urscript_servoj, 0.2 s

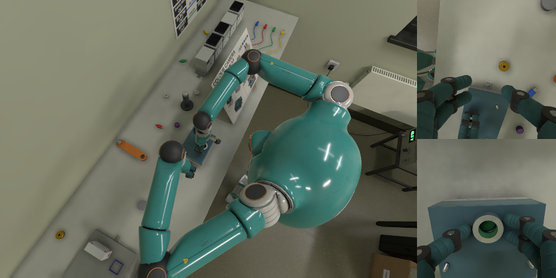R joints 109 16 -88 89 97 -74 -11, 360 122 90, -4 1 -100, -25 97 2, 43, tips 0 -30 145, 12 30 147, -12 30 147. L joints 61 92 -33 133 -77 94 83, 327 299 203, 0 -1 -100, 92 40 0, 37, tips 0 28 145, 12 -27 147, -12 -26 147. Torso joints 464. Base. Camera 139 376 969, 24 -31 -92, -77 -64 2
servoj([1.8979, 0.2797, -1.5420, 1.5571, 1.6973, -1.2923, -0.1864]) # right
rq_move(168) # right
set_thumb([0.000, -0.030, 0.145]) # right
set_index([0.012, 0.030, 0.147]) # right
set_middle([-0.012, 0.030, 0.147]) # right
servoj([1.0664, 1.6019, -0.5781, 2.3231, -1.3427, 1.6482, 1.4501]) # left
rq_move(180) # left
set_thumb([0.000, 0.028, 0.145]) # left
set_index([0.012, -0.027, 0.147]) # left
set_middle([-0.012, -0.026, 0.147]) # left
set_torso([0.464])
set_base([0.000, 0.000, 0.0000])

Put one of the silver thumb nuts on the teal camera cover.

servoj([1.9110, 0.2959, -1.5269, 1.5714, 1.7106, -1.3072, -0.1857]) # right
rq_move(166) # right
rq_move(179) # left
set_middle([-0.012, -0.026, 0.146]) # left
set_base([0.000, 0.000, 0.0001])
